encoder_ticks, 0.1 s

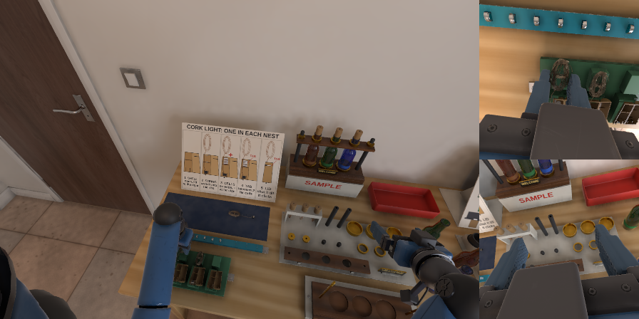R joints 31 -12 145 25 -83 -22, 452 -328 303, 82 0 -57, 0 -100 0, 94. L joints 10 -4 108 0 -104 -16, 403 271 56, 0 0 -100, -10 -99 0, 26. Torso joints 742. Base. Camera 109 14 866, 67 12 -73, 18 -98 0
2397,1916,3694,2331,1104,1798,94,2158,1999,3278,2047,868,1871,26,742,0,0,2048

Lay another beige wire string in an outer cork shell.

2396,1917,3694,2330,1104,1799,94,2163,1965,3301,2051,875,1931,21,742,0,0,2048
